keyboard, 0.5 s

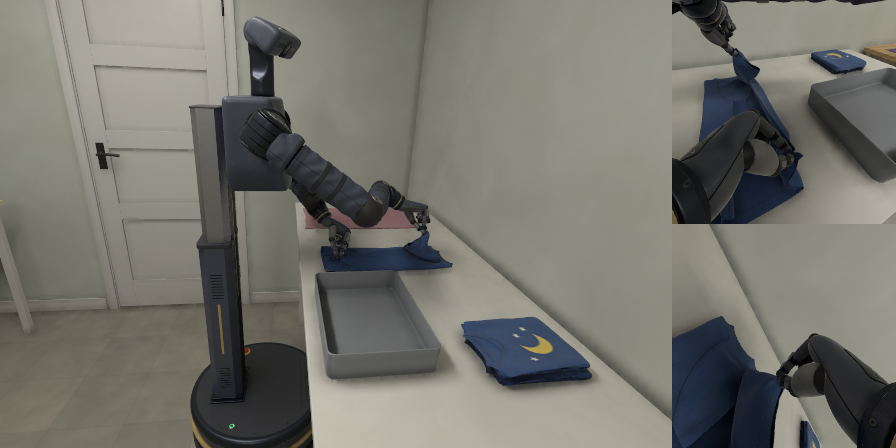R 340 463 1206, 41 85 -34, 88 -27 38, 0, tips 9 43 124, 17 52 126, 6 45 63, -10 43 55, -22 42 51. L 33 525 1127, 2 80 -61, -100 0 -3, 0, tips 14 -37 125, 16 -52 126, 6 -45 63, -10 -43 56, -22 -42 51. Base. Camera 592, 1 35 94, 100 -4 0

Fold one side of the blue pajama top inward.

R> a4 f24 w30 k5 l5 L> a3 f9 w14 k7
